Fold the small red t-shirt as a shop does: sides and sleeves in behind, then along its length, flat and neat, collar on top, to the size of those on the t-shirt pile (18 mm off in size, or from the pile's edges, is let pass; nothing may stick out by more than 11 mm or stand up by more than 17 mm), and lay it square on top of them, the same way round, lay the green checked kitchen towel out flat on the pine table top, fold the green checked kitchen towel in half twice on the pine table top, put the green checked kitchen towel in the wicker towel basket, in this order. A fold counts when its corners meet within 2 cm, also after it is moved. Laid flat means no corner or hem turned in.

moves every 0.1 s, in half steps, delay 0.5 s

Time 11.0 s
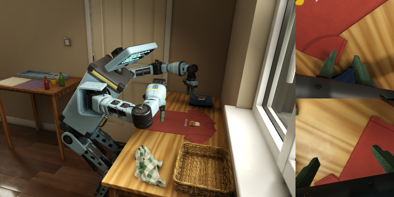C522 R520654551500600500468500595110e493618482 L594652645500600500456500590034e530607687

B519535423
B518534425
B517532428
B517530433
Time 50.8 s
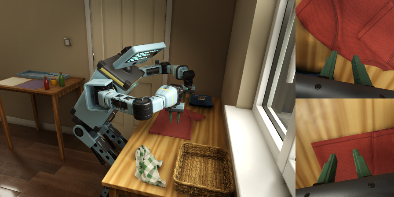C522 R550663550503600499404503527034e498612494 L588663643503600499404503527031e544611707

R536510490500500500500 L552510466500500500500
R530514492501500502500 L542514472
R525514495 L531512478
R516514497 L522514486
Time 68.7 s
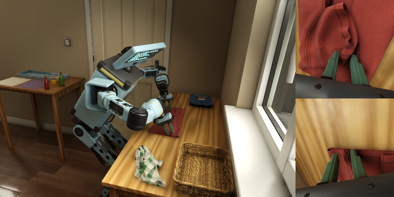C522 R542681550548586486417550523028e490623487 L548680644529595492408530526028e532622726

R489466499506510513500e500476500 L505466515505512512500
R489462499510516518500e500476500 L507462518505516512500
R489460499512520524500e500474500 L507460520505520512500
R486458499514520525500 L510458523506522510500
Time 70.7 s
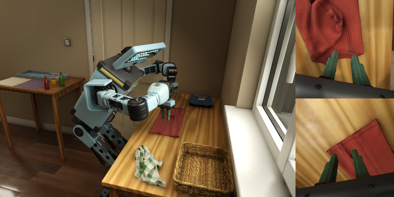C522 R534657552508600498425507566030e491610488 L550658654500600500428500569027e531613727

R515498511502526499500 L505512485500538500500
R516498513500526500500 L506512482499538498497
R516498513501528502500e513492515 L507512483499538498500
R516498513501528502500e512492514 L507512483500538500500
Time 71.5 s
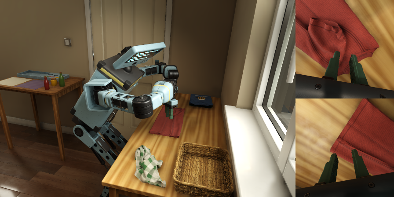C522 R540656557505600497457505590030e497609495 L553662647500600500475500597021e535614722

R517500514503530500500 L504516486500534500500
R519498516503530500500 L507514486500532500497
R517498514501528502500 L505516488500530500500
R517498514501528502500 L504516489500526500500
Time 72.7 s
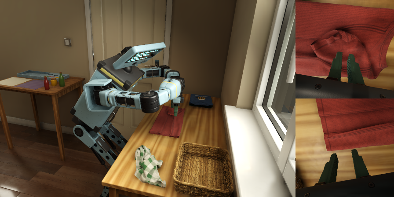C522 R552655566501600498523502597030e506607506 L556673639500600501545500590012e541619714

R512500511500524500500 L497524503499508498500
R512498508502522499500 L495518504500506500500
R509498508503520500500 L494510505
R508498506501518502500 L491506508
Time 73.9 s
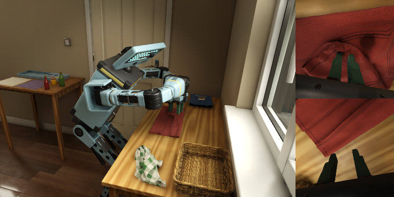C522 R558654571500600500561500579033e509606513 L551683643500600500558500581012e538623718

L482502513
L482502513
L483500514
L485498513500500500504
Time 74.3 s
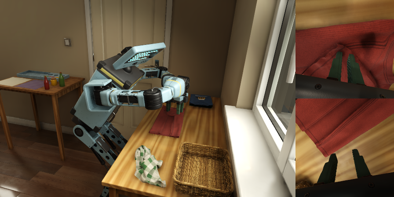C522 R558654571500600500561500579033e509606513 L547683645500600500558500581012e536623721

L489490512
L490480513500500500506
L493464514
L493452514500500500505
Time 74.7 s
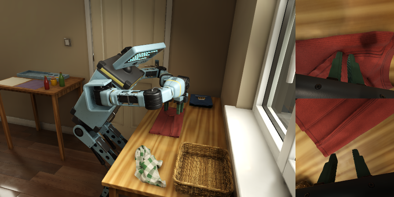C522 R558654571500600500561500579033e509606513 L543683648500600500558500581012e533623724

L494446511
L495444512501500502504e492472507
L496450511e494476505
L497460508500500500500e494484505
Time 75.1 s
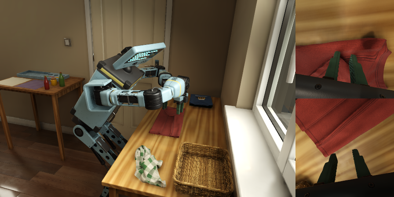C522 R558654571500600500561500579033e509606513 L541679651500600500558500581021e531621727

L497480505e495490504
hold
L500500500
hold
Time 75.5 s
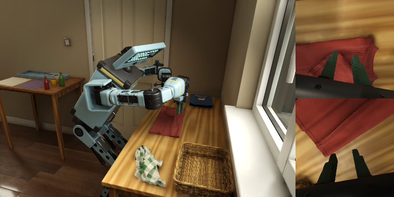C522 R558654571500600500561500579033e509606513 L539667654500600500558500581030e529616730

L500500497
L497500481
L494498466
L492496451500502500500
L490496443
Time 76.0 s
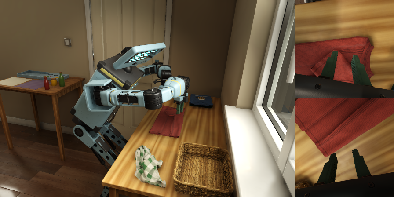C522 R558654571500600500561500579033e509606513 L539664654500600500558500581030e528615730

L489496435
L488496431500502500500
L488496428e541486422
L487494427
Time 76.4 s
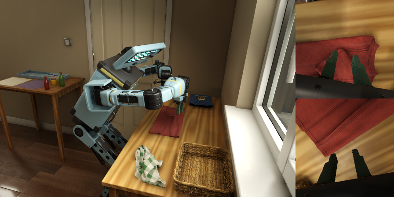C522 R558654571500600500561500579033e509606513 L538663646500600500559500581030e534614724

L486494425
L487496427500502500503
L490496427
L490496430
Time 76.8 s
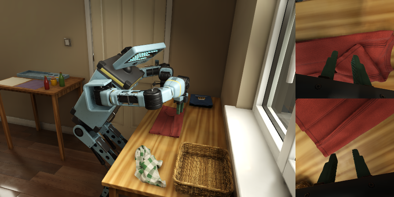C522 R558654571500600500561500579033e509606513 L535663632500600500560500580030e544613708

L489496435
L489496441499502498500e507486438
L491496450e504488446
L493496458
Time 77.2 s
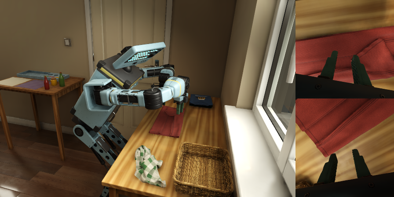C522 R558654571500600500561500579033e509606513 L533661616500600501560500580033e550612690

L496498477
hold
L500500500
hold
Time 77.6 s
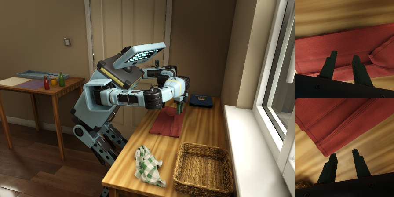C522 R558654571500600500561500579033e509606513 L530661603500600500561500579033e552610676

hold
R500494500e501504502 L500494500e500502500
R500482500e503506503 L500482500e499502498
R500470500e501500504 L500472500e497498497
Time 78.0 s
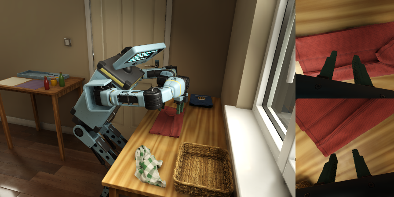C522 R558654571500600500561500579033e509606513 L530660600500600500561500579033e552610673

R500462500e500492506 L500464500e496486498
R500454500499500498500e499484508 L500454500e496478498
R500450500e499478508 L500450500e496474498
R500462500e498480507 L500462500e496476498
R501468502e497480505 L500468500e494476500
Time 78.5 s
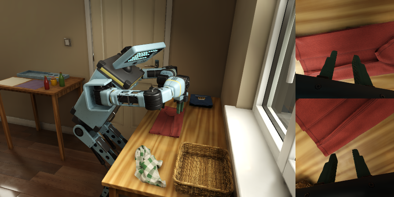C522 R558651571500600500561500579033e510607514 L530657600500600500561500579033e552609672

R501458502e495472507 L502460499499500498500e494468500
R500460500e497472505 L500462500e493468501
R500466500e495474504 L498466501e493470501
R500466500e494472505 L500464500e493470501
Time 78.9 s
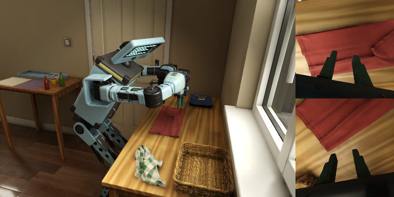C522 R558641571501600500561500579033e509603515 L530647600500600500561500579033e551604672

R500458500502500499500e494468505 L502460499e492466499
R500458500e492468507 L500460500e490464501
R500456500499500498500e492464509 L500456500500500497500e489460502
R500454500e491460511 L500454500e489458502
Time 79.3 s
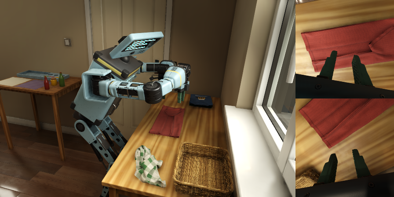C522 R559632571501600499561500579033e509596517 L530638600501600499561500579033e550597672

R500460500e491464511 L500460500e487460503
R498464501e489466512 L500464500e485462505
R498460501e488462513 L500462500e483462504
R500458500e485462516 L500458500e481460503
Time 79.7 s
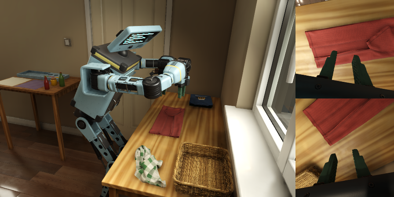C522 R559623571502600500561499579033e507589518 L530630600501600500561500579033e547589673

R500462500e483464517 L499460498e480462504
R501466502e481468521 L497464500e477466504
R501474502501500502500e480472525 L500474500e473470505
R500486500e478478527 L500484500500500503500e471476506
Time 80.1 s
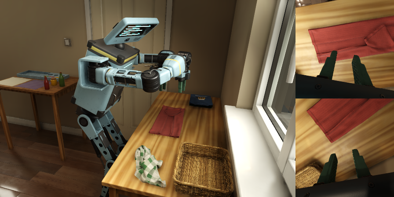C522 R558613571502600499561500579033e505580521 L530620600502600500561499579033e544580673

R500500500501500502500e484496522 L500496500501500504500e480496501
R500510500e496512511 L500506500e493512498
R502510499500500503500
hold
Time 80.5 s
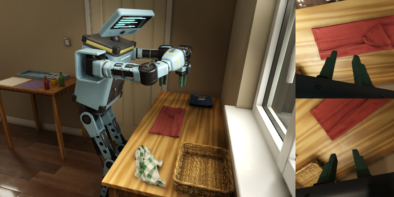C522 R558605571502600499561499579033e501573526 L530612600502600500561499579033e539572674

hold
hold
L489504496497502497500e501490502
L476512494496502495500e501482502
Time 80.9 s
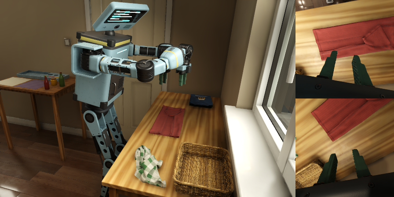C522 R558607571499600500561500579033e499574529 L530613600499600500561500579033e536573674

R500496500 L464516492496502495500e502490499
L457520490495502494500e499504493
L454524489495502494500e500512487
L453524488495502494500
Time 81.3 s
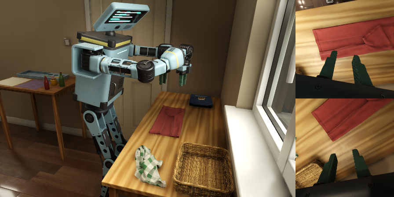C522 R558606571500600500561500579033e499573529 L529612600500600500561500579033e537572674

L451526486495500494500
L451524486493502492500
L454522489495502494500
L457522490495502494500
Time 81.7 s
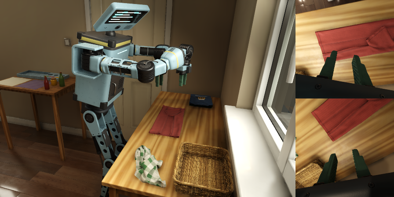C522 R559606571500600500561500579033e499573529 L521616597505600496562500578033e537572673

L464520492495502494500
L471514494496502495500
L483506496
hold
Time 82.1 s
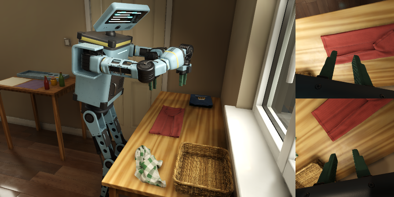C522 R559606571500600500561500579033e499573529 L509623594510599492563500578033e536575668

L500500500
hold
L500500500
B502503504
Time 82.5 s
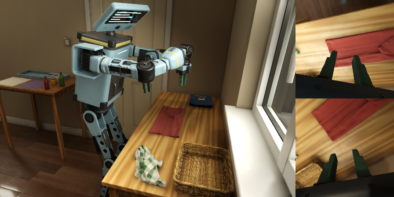C522 R559606571500600500561500579033e499573529 L503626593513598489564500577033e535578664

B507508510
B512514517
B516520523
B520524529
B523528534
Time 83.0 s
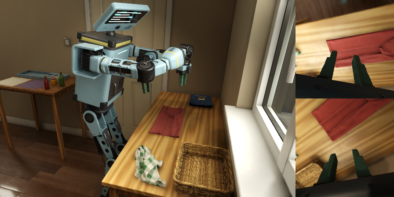C522 R559605572500600500560500580033e500573530 L503626594514598489563500577033e535578665

B525532538
B527534541
B529536544
B529537544
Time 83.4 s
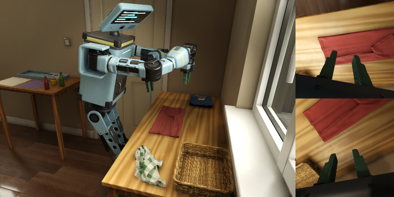C522 R572605589500600500554500584033e514573541 L515626606514599490557500582033e541578678

B529536543
B528534542
B526532539
B523529535
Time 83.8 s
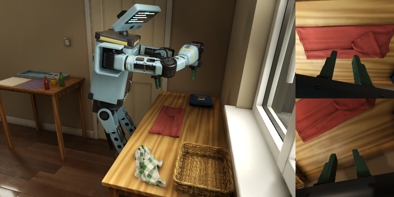C522 R588605616500600500544500590033e538573563 L529626626515599492548500588033e547578703

B520525530
B516520525
B512515519
B508509512
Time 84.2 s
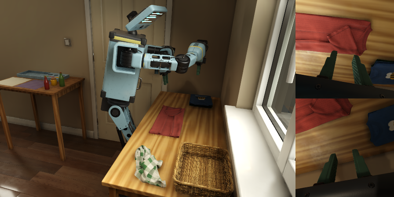C522 R603606648500600500532500595033e560573589 L543626651516599494536500593033e551578729

B504504505
hold
hold
hold
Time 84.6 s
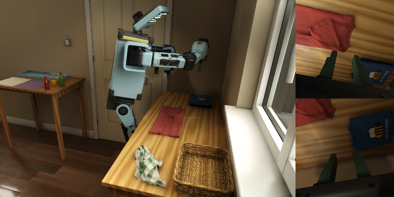C522 R610606669500600499525501597033e571573607 L550626667516599495528500596033e551578745

hold
hold
R490516495500500497500e501504483 L498512501
R480532489499500496500e503506466 L493526501
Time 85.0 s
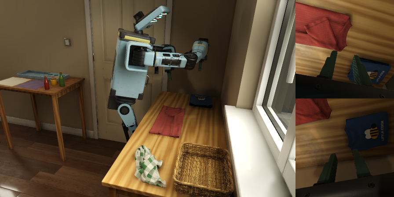C522 R610605670500600500524500597033e573573608 L550626668517599495527500596033e551578747

R474544485498502494500e503504458 L490534501
R470550484498502494500e502510459 L491538502
R466554482499502493500e497524460 L491542505
R463558482499502493500 L490546503
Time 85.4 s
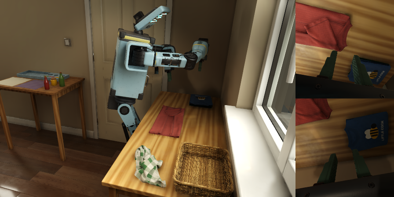C522 R609608670501600500524500597033e573574607 L550628668517599495527500596033e551578747

R462562480499500493500 L489548502
R460566479498500494500 L487550503500500500497
R460566479498502494500 L488552505500498500497
R462568480499502493500 L488552505
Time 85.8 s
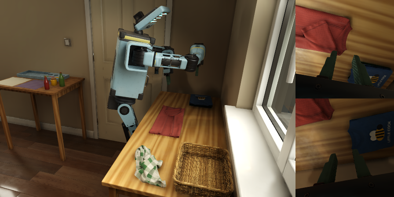C522 R603618667506600498525500597033e573577598 L548636669517598495527500596033e550583747

R463570482500502494500 L490552503
R465570480499500496500 L491552502
R469568482499500496500e489530481 L491550502
R473566487499502496500e488526486 L493548504e491520502
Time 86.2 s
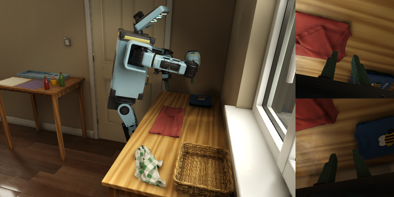C522 R594632662511599496526501597033e571586591 L546647670517599496527500596030e548590748

R480562489 L497546503e491518502
R485560492 L498542501e490518501
R491562492 L498540501e492520499
R493560495 L500538500e493518501
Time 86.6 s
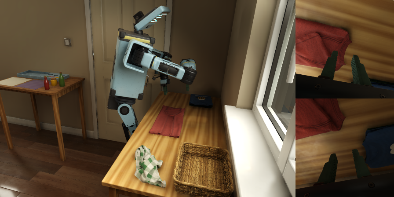C522 R586648658515599496526500597033e568594585 L543659670516599496527500596030e545597748

R495560497 L500538500
R497556497 L503532500
R496550498 L503530500
R497542500 L501524502
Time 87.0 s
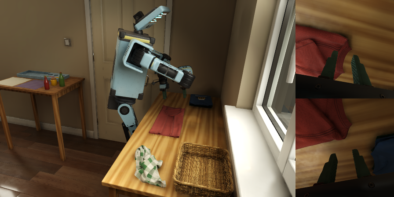C522 R582661656516599495527500596033e565600583 L543668671517599496527500596030e544601748

R499524498 L501514502
hold
hold
hold
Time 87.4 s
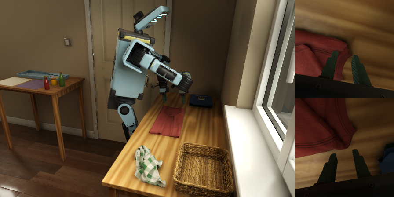C522 R581675655516599495527500596033e562606584 L543677671516599496527500596030e542605748

R501506502497500500500 L499506498497500500500
R501514502496500501500 L500514497496500501500
R500520503496500501500 L502518499494500502500
R501522502496500501500 L503520497493500501500
R501522502496500501500 L500520497
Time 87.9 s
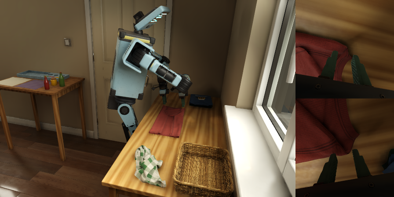C522 R581677655516599495527500596033e561608584 L544678671517599496527500596030e541606748

R501518502496500501500 L500516497497500500500
R501514502 L502512499
R498512501 L500510500
R500510500 L500508500
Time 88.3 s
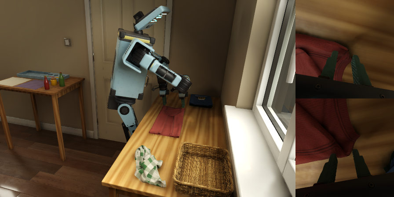C522 R581681655516598492527503596033e561609587 L544681671516598492526503596030e540608749

R500508500 L500508500
R500508500 L500506500
R500506500 L500504500
R500504500 L498504501
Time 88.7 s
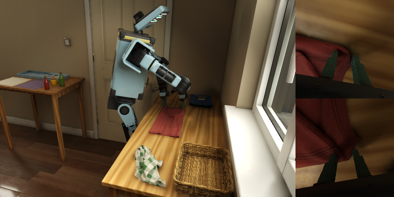C522 R581685656515598490527506596033e560611589 L544685670516598490526505596030e539610749

hold
L500504500
L500504500501500502500
Le505496496
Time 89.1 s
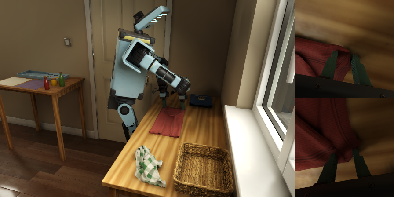C522 R581686656515598490527506596033e560611589 L544685670516598490527505596029e538610749

hold
hold
R500504500
R500506500e503496500 L500506500
R500506500
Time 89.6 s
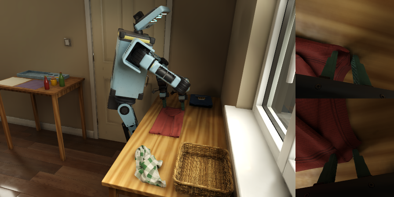C522 R581686656515598490527506596033e560611589 L544685670515598490527505596029e539610749

hold
hold
R499506498500500500492 L499506498500500500493
R499506496500500500490 L497506497500500500490
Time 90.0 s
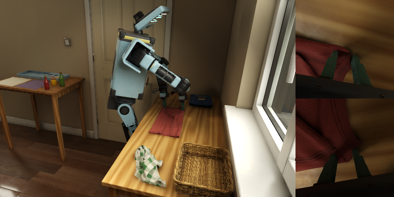C522 R581686656515598490527506596033e560611589 L544686670515598490527505596029e539610749

R499506493 L499506498
R499506493500500500490 L499506498503500500493
R499506493500500500490 L499506496
R500506494502500499496 L500506497500500500496
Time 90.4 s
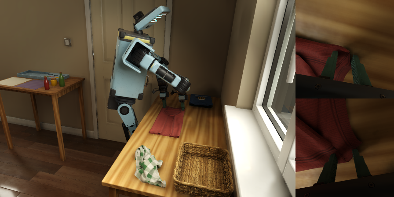C522 R581686655515598490527506596024e560611589 L544685669515598490527506596020e539610749

R499506493 L499506496500500500500
R499508493500500500496 L500506497500500500496
L499506496
R499508496501500502504
